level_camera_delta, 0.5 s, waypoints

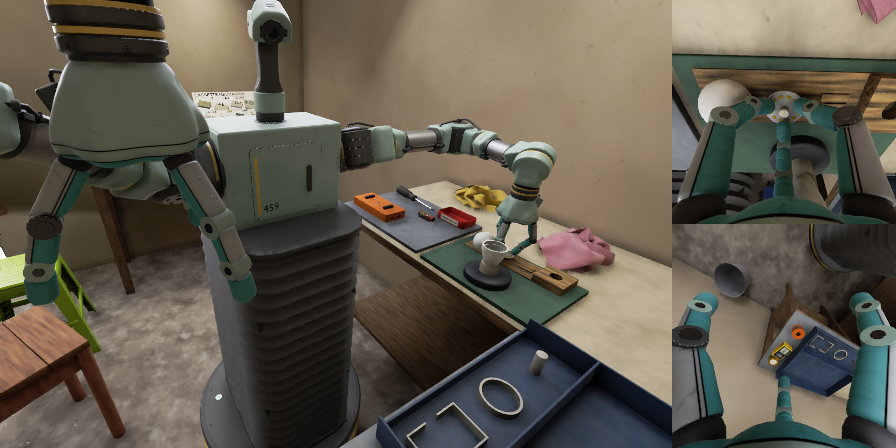R -139 155 234, 0 100 0, 83 0 55, 142, tips 0 -82 147, 71 41 147, -71 41 147. L 473 442 751, 0 100 0, 90 0 -45, 25, tips 0 21 147, 17 -10 147, -17 -10 146. Base. Camera 489, 1 46 89, 100 -3 0

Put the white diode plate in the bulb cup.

R500500500 L500503500500500500490t500495500i496502500m504502500 B500500500
